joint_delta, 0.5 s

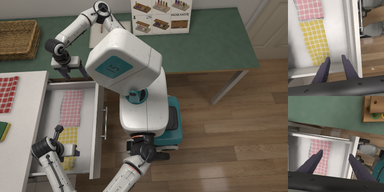R joints 130 41 -106 102 -59 95 -33, 415 -183 162, 0 1 -100, -100 -2 0, 90. L joints 122 51 -102 110 113 -95 -30, 405 226 113, 0 0 -100, -100 -2 0, 40. Torso joints 204. Base. Camera 37 315 1002, 0 -40 -92, -100 3 -2

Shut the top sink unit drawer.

R499499499498499499499500 L498499499497499501498500 B377500499
